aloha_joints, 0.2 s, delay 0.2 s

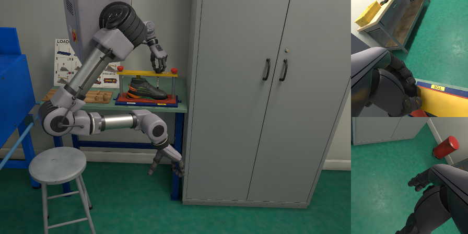R joints -50 6 130 0 -60 0, 141 -299 882, -28 -9 -96, 96 6 -29, 96, tips 15 -12 123, 26 105 124, 5 106 125, -16 106 122, -40 102 103. L joints 2 48 99 82 -82 -65, 418 416 988, 0 0 -100, -32 95 1, 25, tips 18 -27 124, 22 -66 125, 5 -69 124, -12 -43 55, -28 -40 51. Torso joints 599. Base. Camera -258 -1154 1691, 39 76 -51, 90 -43 4
[0.044, 0.838, 1.720, 1.427, -1.434, -1.130, 0.26, 0.018, -0.027, 0.124, 0.022, -0.066, 0.125, 0.005, -0.069, 0.124, -0.012, -0.043, 0.055, -0.028, -0.040, 0.051, -0.879, 0.106, 2.275, -0.001, -1.040, 0.000, 1.00, 0.015, -0.012, 0.123, 0.026, 0.105, 0.124, 0.005, 0.106, 0.125, -0.016, 0.106, 0.122, -0.040, 0.102, 0.103, 0.599, 0.000, 0.000, 0.000]

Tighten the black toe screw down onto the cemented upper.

[0.058, 0.828, 1.711, 1.421, -1.450, -1.142, 0.28, 0.018, -0.026, 0.124, 0.022, -0.067, 0.125, 0.005, -0.070, 0.125, -0.012, -0.043, 0.055, -0.027, -0.040, 0.051, -0.878, 0.107, 2.275, 0.001, -1.041, 0.001, 1.00, 0.015, -0.012, 0.123, 0.026, 0.105, 0.124, 0.005, 0.106, 0.125, -0.016, 0.106, 0.122, -0.040, 0.102, 0.103, 0.599, 0.000, 0.000, 0.000]
